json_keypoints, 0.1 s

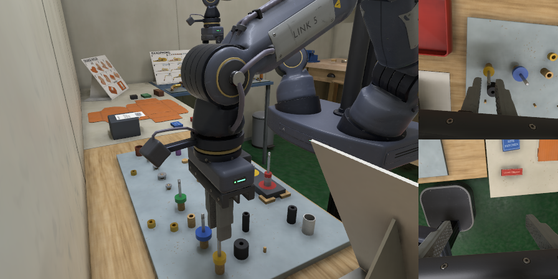R 275 -418 1086, 0 0 -100, 0 -100 0, 110. L 615 293 909, 0 0 -100, 1 -100 0, 20. Base. Camera 756 577 1174, -39 -85 -37, -90 43 -3
{"right": {"points": [275.3, -417.7, 1206.1, 275.2, -352.5, 1086.2, 275.1, -482.5, 1086.0]}, "left": {"points": [614.5, 292.9, 1028.7, 614.7, 273.0, 908.7, 614.4, 313.0, 908.7]}, "base": [0.0, 0.0, 0.000]}

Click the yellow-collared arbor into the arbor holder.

{"right": {"points": [275.4, -417.6, 1206.1, 275.3, -352.5, 1086.2, 275.3, -482.5, 1086.1]}, "left": {"points": [615.2, 291.9, 1000.1, 615.3, 272.0, 880.1, 615.0, 311.9, 880.1]}, "base": [0.1, -0.2, 0.000]}
